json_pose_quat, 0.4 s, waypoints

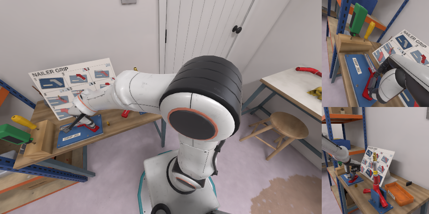R 441 440 55, 3 8 -100, 71 70 8, 23, tips 20 35 176, 21 95 178, 10 64 89, -15 61 79, -31 60 72. Base. Camera 13 135 615, 59 -18 -78, -29 -96 0
{"arm": {"position": [0.441, 0.440, 0.055], "rotation": [0.003, -0.386, -0.922, -0.045], "gripper": 0.023, "thumb": [0.020, 0.035, 0.176], "index": [0.021, 0.095, 0.178], "middle": [0.010, 0.064, 0.089], "ring": [-0.015, 0.061, 0.079], "little": [-0.031, 0.060, 0.072]}, "base": [0.000, 0.000, 0.000]}

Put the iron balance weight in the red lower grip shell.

{"arm": {"position": [0.438, 0.441, 0.054], "rotation": [-0.064, -0.386, -0.920, -0.015], "gripper": 0.007, "thumb": [0.022, 0.050, 0.173], "index": [0.023, 0.079, 0.174], "little": [-0.030, 0.059, 0.072]}}
